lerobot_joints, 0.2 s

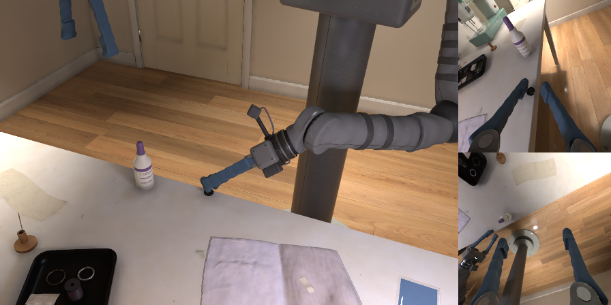R joints 90 53 -78 91 135 -127 88, 560 -344 287, 0 0 -100, -10 -100 0, 124. L joints 14 16 -42 100 -158 52 -68, 519 -71 18, 48 -69 -54, -84 -17 -52, 30. Camera 1079 330 607, -68 -43 -59, -55 84 1
{"right_j1.pos": 89.6, "right_j2.pos": 53.5, "right_j3.pos": -78.2, "right_j4.pos": 91.0, "right_j5.pos": 134.9, "right_j6.pos": -126.7, "right_j7.pos": 88.0, "right_grip.pos": 100, "left_j1.pos": 14.2, "left_j2.pos": 15.8, "left_j3.pos": -41.8, "left_j4.pos": 100.3, "left_j5.pos": -158.4, "left_j6.pos": 51.6, "left_j7.pos": -68.0, "left_grip.pos": 24}

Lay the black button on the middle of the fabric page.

{"right_j1.pos": 89.6, "right_j2.pos": 53.5, "right_j3.pos": -78.2, "right_j4.pos": 91.0, "right_j5.pos": 134.9, "right_j6.pos": -126.7, "right_j7.pos": 88.0, "right_grip.pos": 100, "left_j1.pos": 11.8, "left_j2.pos": 17.6, "left_j3.pos": -43.1, "left_j4.pos": 98.3, "left_j5.pos": -151.7, "left_j6.pos": 37.7, "left_j7.pos": -74.7, "left_grip.pos": 20}
